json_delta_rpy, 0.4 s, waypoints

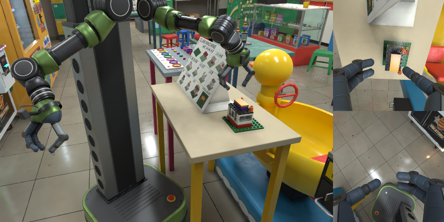R 189 -381 120, 24 -34 -91, -86 -51 -4, 30, tips 0 -24 130, 12 23 131, -12 23 131. L 358 315 167, 0 0 -100, 50 87 0, 57, tips 0 37 136, 12 -37 138, -12 -37 138. Base. Camera 861 -494 542, -67 58 -46, 67 74 -3

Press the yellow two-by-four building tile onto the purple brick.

{"right": {"position": {"x": -0.8, "y": -0.2, "z": -0.2}, "grip": 0.24, "thumb": {"thumb_x": 0.0, "thumb_y": -0.1, "thumb_z": -0.1}, "index": {"index_x": 0.0, "index_y": 0.1, "index_z": -0.1}, "middle": {"middle_x": 0.0, "middle_y": 0.4, "middle_z": 0.3}}, "left": {"position": {"x": -45.9, "y": -15.4, "z": 56.5}, "rotation": {"roll": -0.1, "pitch": 0.1, "yaw": 0.0}, "grip": 0.47, "thumb": {"thumb_x": 0.0, "thumb_y": 1.5, "thumb_z": 0.7}, "index": {"index_x": 0.0, "index_y": -0.1, "index_z": -0.3}, "middle": {"middle_x": 0.0, "middle_y": -0.4, "middle_z": 0.2}}, "base": {"forward": -0.1, "left": 0.0, "turn_left": 0.0}}
